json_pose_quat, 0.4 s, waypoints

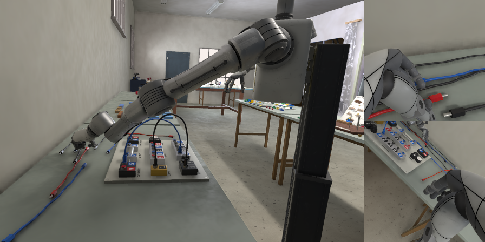R 309 -541 301, 0 0 -100, 71 71 0, 104, tips 9 -10 133, 25 112 135, 7 113 135, -11 113 131. L 867 202 28, 31 -53 -79, -86 -51 1, 12, tips 16 -30 122, 18 -71 124, 7 -47 80, -11 -43 71. Base. Camera 17 1041 400, 38 -90 -20, -92 -40 5
{"right": {"position": [0.309, -0.541, 0.301], "rotation": [0.001, -0.382, -0.924, 0.000], "gripper": 0.104, "thumb": [0.009, -0.010, 0.133], "index": [0.025, 0.112, 0.135], "middle": [0.007, 0.113, 0.135], "ring": [-0.011, 0.113, 0.131]}, "left": {"position": [0.867, 0.202, 0.028], "rotation": [0.163, 0.823, -0.466, 0.281], "gripper": 0.012, "thumb": [0.016, -0.030, 0.122], "index": [0.018, -0.071, 0.124], "middle": [0.007, -0.047, 0.080], "ring": [-0.011, -0.043, 0.071]}, "base": [0.000, 0.000, 0.000]}

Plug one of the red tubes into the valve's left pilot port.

{"right": {"position": [0.309, -0.541, 0.302]}, "left": {"position": [0.866, 0.201, 0.024], "rotation": [0.158, 0.825, -0.463, 0.283], "gripper": 0.013}}
